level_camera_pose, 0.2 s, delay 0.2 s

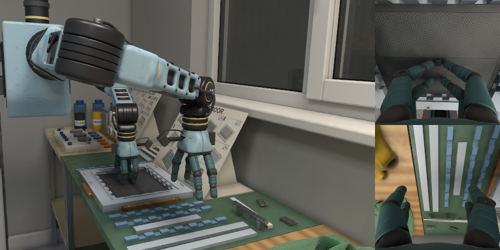R 20 286 801, 0 100 0, -45 0 89, 112, tips 19 -66 131, 19 66 131, -19 66 131, -19 -66 131. L -193 392 1135, -1 100 2, 46 2 -89, 16, tips 19 19 130, 19 -14 130, -19 -14 129, -19 14 129. Base. Camera 421, 0 18 98, 100 -3 0
R505572450500600500455500589112t500500500i500500500m500500500r500500500 L452598534499600502546502411016t500500500i500500500m500500500r500500500 B500500500

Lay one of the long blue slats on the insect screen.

L452595534499600502546502411022t500500501i500495501m500494502r500506502
